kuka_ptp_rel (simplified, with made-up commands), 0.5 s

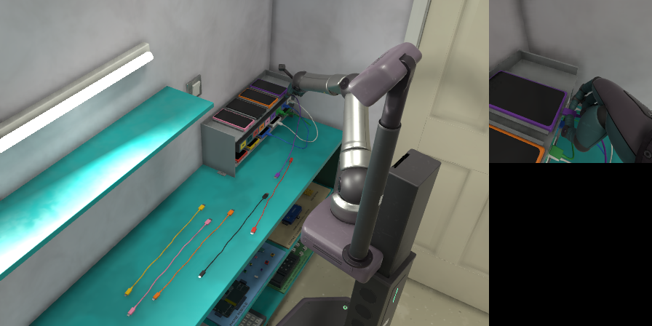R joints 51 62 32 60 106 -28 -81, 689 -449 991, 48 7 -87, 20 -98 4, 2, tips 17 34 106, 19 57 108, 7 45 63, -10 43 56, -22 42 51. Torso joints 722. Base. Camera -439 1069 2165, 52 -57 -64, -73 -68 1

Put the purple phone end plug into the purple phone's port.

PTP_REL {A1 -1.11, A2 0.99, A3 0.69, A4 -2.10, A5 1.11, A6 -2.24, A7 -0.45}
GRIP(0.0)
SET_thumb({thumb_x 0.7, thumb_y 4.6, thumb_z -3.8})
SET_index({index_x 1.2, index_y -3.8, index_z -3.7})
SET_middle({middle_x 0.0, middle_y 0.3, middle_z -0.9})
SET_ring({ring_x 0.1, ring_y -0.1, ring_z -1.3})
